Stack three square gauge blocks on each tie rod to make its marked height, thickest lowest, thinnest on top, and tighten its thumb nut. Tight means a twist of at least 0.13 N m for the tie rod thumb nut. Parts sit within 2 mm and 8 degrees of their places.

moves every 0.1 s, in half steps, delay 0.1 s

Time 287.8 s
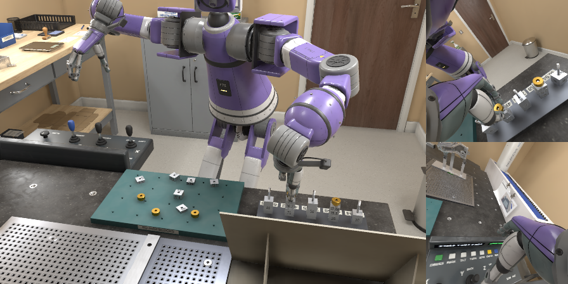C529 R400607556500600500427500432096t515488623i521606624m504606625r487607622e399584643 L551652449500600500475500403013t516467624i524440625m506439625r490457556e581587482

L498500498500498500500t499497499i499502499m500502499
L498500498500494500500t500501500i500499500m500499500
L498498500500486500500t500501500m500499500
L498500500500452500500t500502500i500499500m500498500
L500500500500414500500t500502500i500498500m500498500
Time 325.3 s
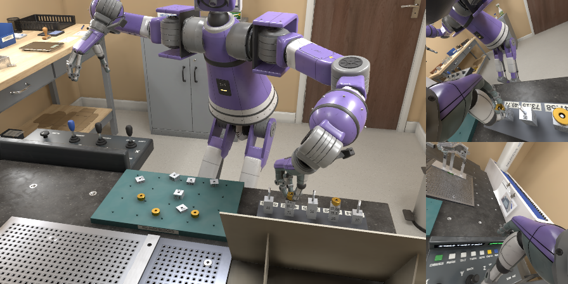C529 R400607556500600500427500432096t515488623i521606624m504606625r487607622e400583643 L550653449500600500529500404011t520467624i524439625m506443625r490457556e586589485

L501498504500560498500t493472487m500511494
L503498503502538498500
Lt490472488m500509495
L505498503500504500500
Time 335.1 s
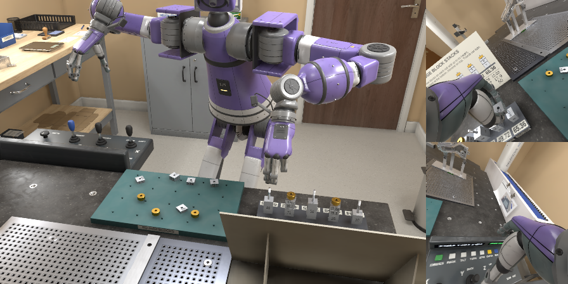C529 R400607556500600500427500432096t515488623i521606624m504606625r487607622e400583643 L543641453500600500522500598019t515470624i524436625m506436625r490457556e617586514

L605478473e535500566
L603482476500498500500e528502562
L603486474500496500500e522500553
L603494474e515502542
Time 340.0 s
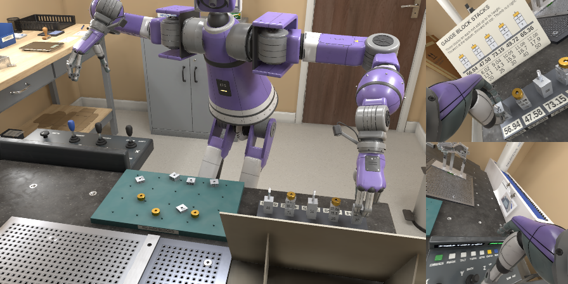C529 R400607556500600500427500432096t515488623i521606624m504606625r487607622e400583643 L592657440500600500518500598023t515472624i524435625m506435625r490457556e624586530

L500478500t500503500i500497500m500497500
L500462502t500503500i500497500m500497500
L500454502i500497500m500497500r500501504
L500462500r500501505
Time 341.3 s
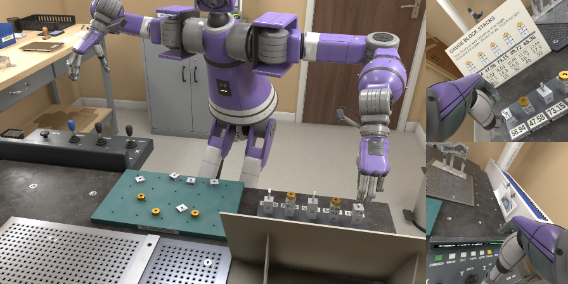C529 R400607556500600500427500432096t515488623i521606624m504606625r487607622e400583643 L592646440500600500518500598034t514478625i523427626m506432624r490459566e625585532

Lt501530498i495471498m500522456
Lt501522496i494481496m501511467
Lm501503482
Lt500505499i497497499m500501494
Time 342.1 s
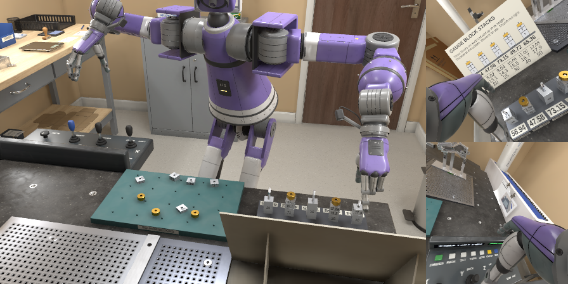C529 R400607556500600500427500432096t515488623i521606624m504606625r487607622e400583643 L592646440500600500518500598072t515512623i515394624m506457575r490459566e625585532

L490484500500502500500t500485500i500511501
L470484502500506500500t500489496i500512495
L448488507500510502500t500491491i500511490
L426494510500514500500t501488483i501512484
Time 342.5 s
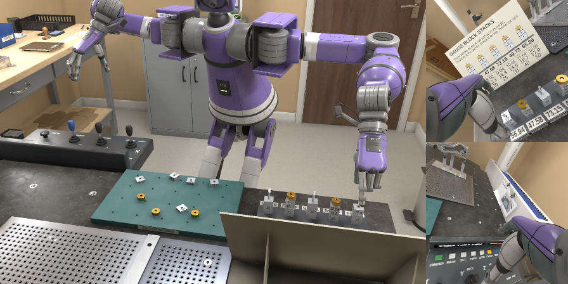C529 R400607556500600500427500432096t515488623i521606624m504606625r487607622e400583643 L587643441500600500521500598046t515495622i515412623m506456574r490459566e625585531

L410498511500518500500i501511487
L403502513500518500500t501489490i501510492e489506466
L397504514500520500500t500491497i500506498e485510458
L399502514500520502500t500496499i500502499m500500499
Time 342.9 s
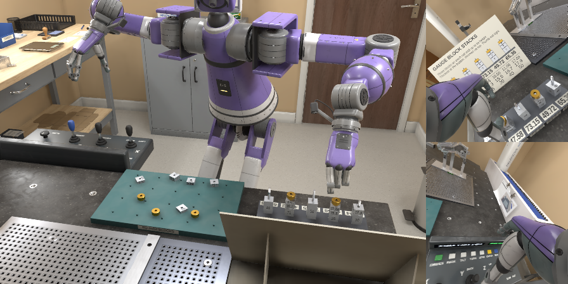C529 R400607556500600500427500432096t515488623i521606624m504606625r487607622e400583643 L567643444500600500533500594026t517482607i516426608m506456574r490459566e622586523

L394502512500520502500i501502500m500500499
L401504513500520500500t500499500i500504500m501500500
L397504514500520500500t500498500m500500501
L397504514500520500500t500497500i500503500
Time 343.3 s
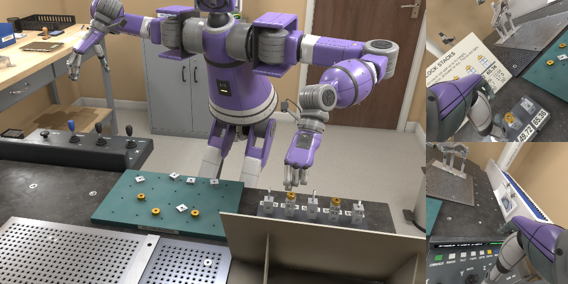C529 R400607556500600500427500432096t515488623i521606624m504606625r487607622e400583643 L545644447500600500548500588021t516478607i517429608m507456574r490459566e615587511

L397504514500520500500i500502499m499500500
L397506514500520502500t501496499i501505498m500500497r500500498
L398508512500518502500t500501500i500500499m500500499r500500501e446500440
L399510514500518500500t501500500i500499500m500500501e440502441
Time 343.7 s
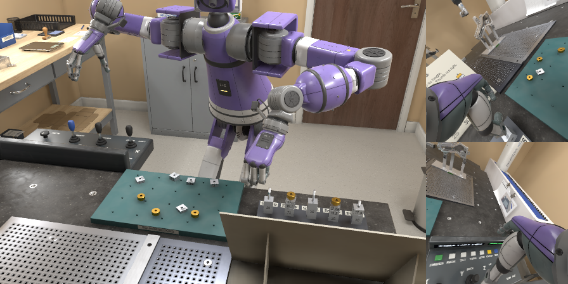C529 R400607556500600500427500432096t515488623i521606624m504606625r487607622e400583643 L522645450500600500560500580015t517475606i517433607m506456573r490459565e604588497

L401512513498520500500m500500502e433508445
L401522513500520500500t500499500e432512449
L401528513500520502500e424514453
L406536512498518502500e426518461
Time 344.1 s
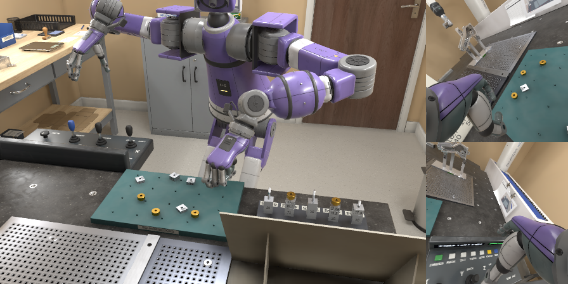C529 R400607556500600500427500432096t515488623i521606624m504606625r487607622e400583643 L500649453500600500571499570016t517475606i517431607m506457574r490459566e588590486

L412544511498516500500
L432554508500512500500
L450556507500510502500
L470550504
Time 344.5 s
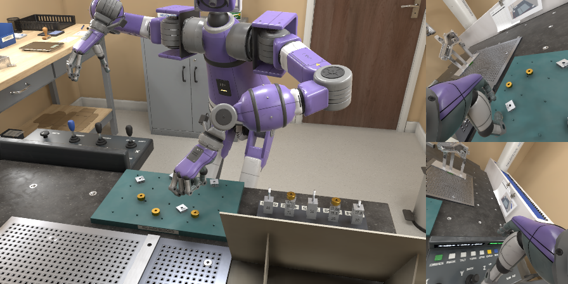C529 R400607556500600500427500432096t515488623i521606624m504606625r487607622e400583643 L482659455500600501579500562016t517475606i517431607m506457574r490459566e574596480

L486538503498502500500
L494528501
L498520500
L500512500
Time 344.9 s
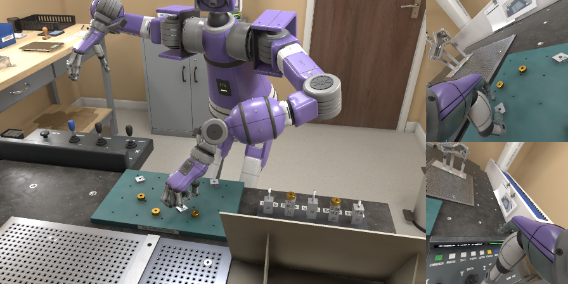C529 R400607556500600500427500432096t515488623i521606624m504606625r487607622e400583643 L479667456500600500580500560016t517475606i517431607m506457574r490459566e571600480

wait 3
L500500500
hold
hold
L500502500
L500506502
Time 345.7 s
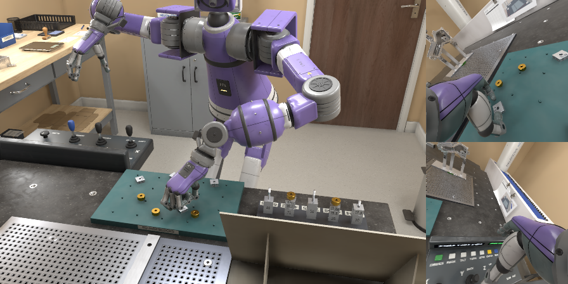C529 R400607556500600500427500432096t515488623i521606624m504606625r487607622e400583643 L479668456500600500580500560016t517475606i517431607m506457574r490459566e571600480

L500508502502502500500
L500510500
L500512500500500500500
L500512500
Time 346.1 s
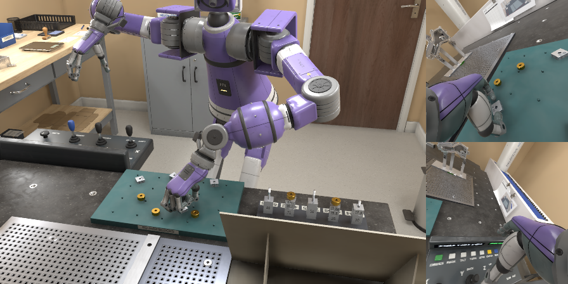C529 R400607556500600500427500432096t515488623i521606624m504606625r487607622e400583643 L479671456500600500580500560016t517475606i517431607m506457574r490459566e571601480

L500510500
L500510500e498500498
L500512500e498500498
L500500500
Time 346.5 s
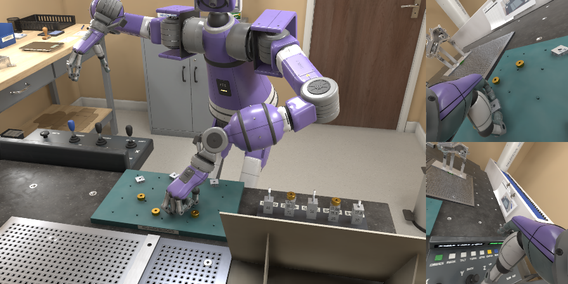C529 R400607556500600500427500432096t515488623i521606624m504606625r487607622e400583643 L479672456499600500580500560016t517475606i517432607m506457574r490459566e570602480

hold
Li499499501
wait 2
Li500499501
Li500500501
Lt501495500i501505500
hold
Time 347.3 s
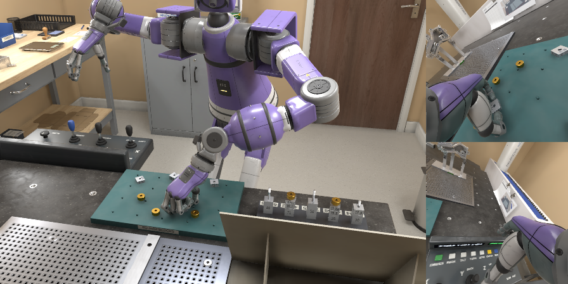C529 R400607556500600500427500432096t515488623i521606624m504606625r487607622e400583643 L479672456500600500580500560016t517475606i517432608m506457574r490459566e570601480

Li500505500
Lt500501500i499500500
Lt500500499i500502499m500500499r500500499
Lt500497498i501504498m500500497r500500497
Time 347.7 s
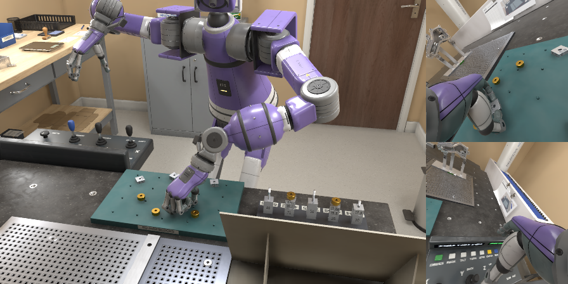C529 R400607556500600500427500432096t515488623i521606624m504606625r487607622e400583643 L479672456500600500580500560011t517472606i517435608m506457574r490459566e570601480

Lt500495498i501505498
Lm500500497r500500497
Lt500495498i501506498m500500497r500500497
Lm500500497r500500497
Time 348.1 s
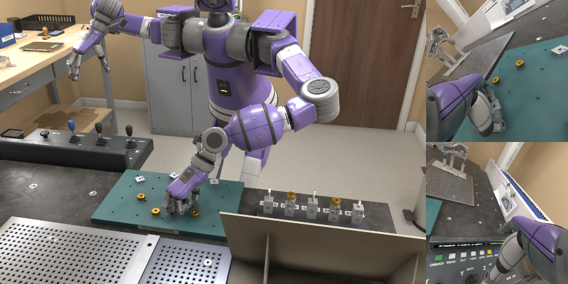C529 R400607556500600500427500432096t515488623i521606624m504606625r487607622e400583643 L479672456500600500580500560010t517471606i518436607m506456571r490459563e570602480

Lt500495498m500500497r500500497
L500500500m500500497r500500497
hold
L500494500i501507498m500500497r500499497
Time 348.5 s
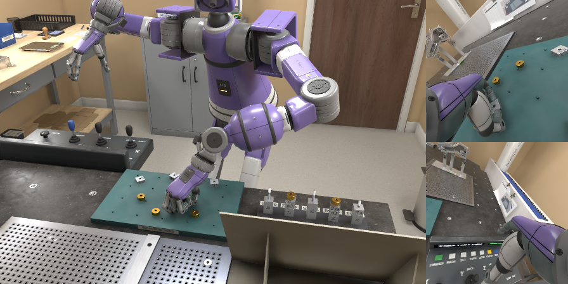C529 R400607556500600500427500432096t515488623i521606624m504606625r487607622e400583643 L479672456500600500580500560010t517471606i518436607m506456567r490459559e570602480

L502482500
L508466498500498500500m500500497
L518452498500496500500m500499498r500499499
L536444496500494500500
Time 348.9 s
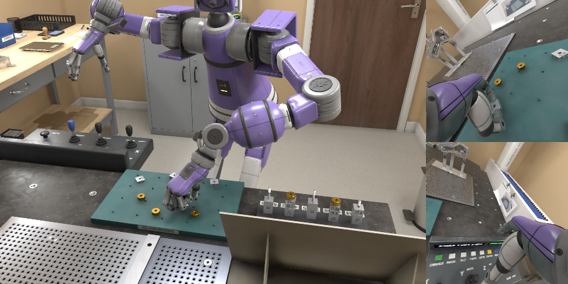C529 R400607556500600500427500432096t515488623i521606624m504606625r487607622e400583643 L480667456500600500580500561010t517471606i518436608m506456564r490458557e573598480

L558440492500490500500
L576446490500486500500
L589456487502482500500
L597466487502480498500
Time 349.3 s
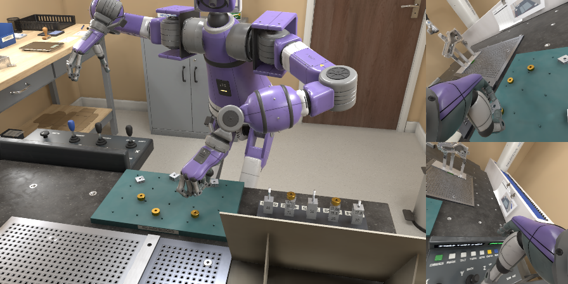C529 R400607556500600500427500432096t515488623i521606624m504606625r487607622e400583643 L494655454499600500574501567010t517471606i518436608m506455563r490458556e588593486

L597474487500482498500
L597480487500482500500
L603486486502480500500
L601492486502480500500
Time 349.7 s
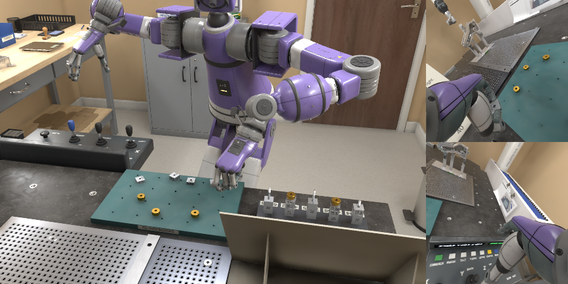C529 R400607556500600500427500432096t515488623i521606624m504606625r487607622e400583643 L516649451499600500563500577010t517471606i518436608m506455563r490458556e604590497

L603492486500480498500
L601494486500480498500
L601496486500480500500
L603498486500480500500
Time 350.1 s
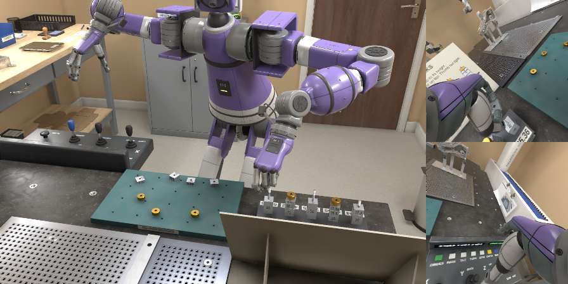C529 R400607556500600500427500432096t515488623i521606624m504606625r487607622e400583643 L539648448500600500550500586010t517471606i518436608m506455563r490458556e615587511

L599498487500482500500
Re498500500 L601496486502480498500e528498553
L601496486502480498500
L601498484500480500500
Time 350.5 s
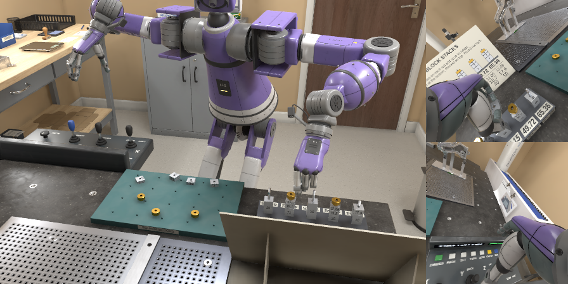C529 R400607556500600500427500432096t515488623i521606624m504606625r487607622e400583643 L561647445500600500537500593010t517471606i518436608m506455563r490458556e622586523

L603498486500480500500
L597500487500482500500
L584506490500484498500
L563512490500486498500e505504515
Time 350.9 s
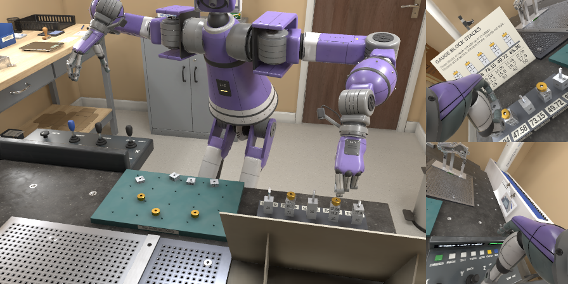C529 R400607556500600500427500432096t515488623i521606624m504606625r487607622e400583643 L583647442500600501523500597010t517471606i518436608m506455563r490458556e624584530

L543518493500490498500
L526520496
L510516500500498500500
L504508499
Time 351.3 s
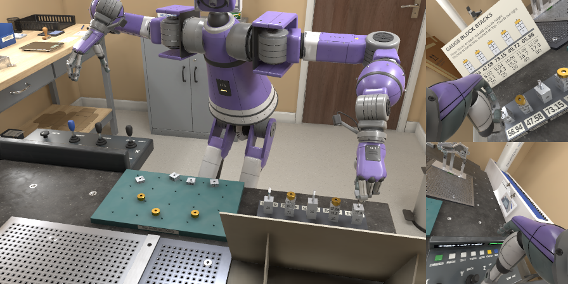C529 R400607556500600500427500432096t515488623i521606624m504606625r487607622e400583643 L591651440501600500518499598010t517471606i518436608m506455563r490458556e625585531

L500504500
hold
hold
hold
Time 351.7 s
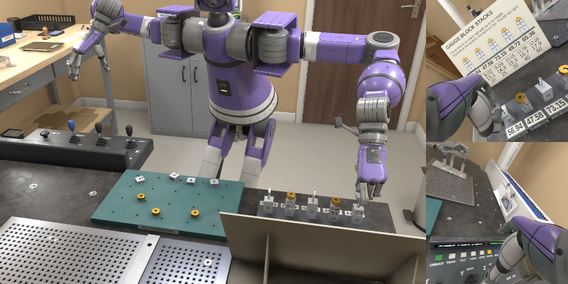C529 R400607556500600500427500432096t515488623i521606624m504606625r487607622e400583643 L592652440500600500517500599010t517471606i518436608m506455563r490458556e625585531

L500500500
L500504500500500502500
L498510500500498502500
L498512500500498502500
L500510500
